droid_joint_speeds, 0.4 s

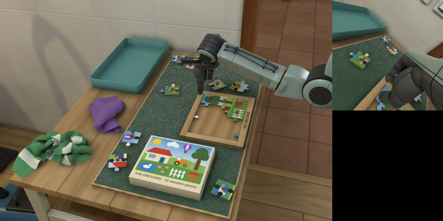R joints -23 14 90 -31 -84 61, 631 135 908, 2 4 -100, 78 -63 0, 17, tips 20 31 149, 20 81 150, 8 52 89, -13 48 80. Torso joints 760. Camera -191 860 1674, 64 -44 -62, -60 -80 -6

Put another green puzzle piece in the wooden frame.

[0.18, 0.27, -0.55, 0.25, 0.76, 0.34, 0.86, 0.000, 0.000, 0.000, 0.000, 0.000, 0.000, 0.000, 0.000, 0.000, 0.000, 0.000, 0.000, 0.000]
